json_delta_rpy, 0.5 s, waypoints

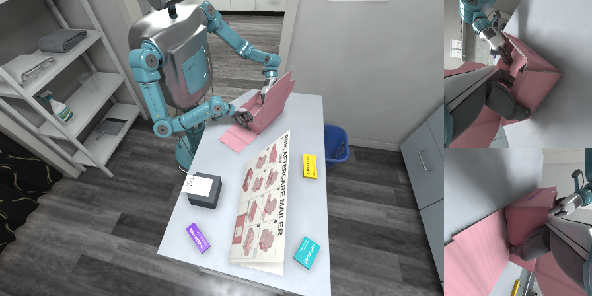R 497 -93 20, 73 -18 -66, 15 98 -11, 0, tips 14 37 124, 20 50 125, 2 48 123. L 537 96 41, 52 -10 -85, 19 98 0, 52, tips 14 -16 124, 22 -84 126, 5 -82 125. Base. Camera 786 -758 833, -35 48 -81, 86 50 -8

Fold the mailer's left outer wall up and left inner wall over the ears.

{"right": {"position": {"x": -2.4, "y": -0.8, "z": -11.1}, "rotation": {"roll": 0.0, "pitch": -0.4, "yaw": 1.3}, "thumb": {"thumb_x": 6.4, "thumb_y": 34.5, "thumb_z": -17.6}, "index": {"index_x": -2.2, "index_y": -24.2, "index_z": -13.6}, "middle": {"middle_x": 2.1, "middle_y": -8.3, "middle_z": -4.8}}, "left": {"position": {"x": 15.8, "y": 3.8, "z": -8.9}, "rotation": {"roll": 0.5, "pitch": 1.0, "yaw": -1.9}, "grip": 0.33, "thumb": {"thumb_x": 0.7, "thumb_y": -28.9, "thumb_z": -7.2}, "index": {"index_x": -1.6, "index_y": 26.4, "index_z": -5.2}, "middle": {"middle_x": -0.1, "middle_y": 18.2, "middle_z": -4.1}}, "base": {"forward": 0.0, "left": -0.1, "turn_left": 0.0}}
